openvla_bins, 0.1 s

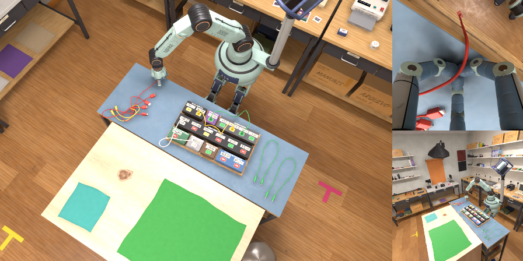R -225 -310 1882, -1 37 93, 89 42 -16, 0, tips 0 -8 133, 7 4 134, -7 4 134. Base. Camera 1626, 2 -38 -92

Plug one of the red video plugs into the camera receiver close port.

128 126 124 128 128 128 0 128 132 126 123 125 125 133 125 125 128 128 128
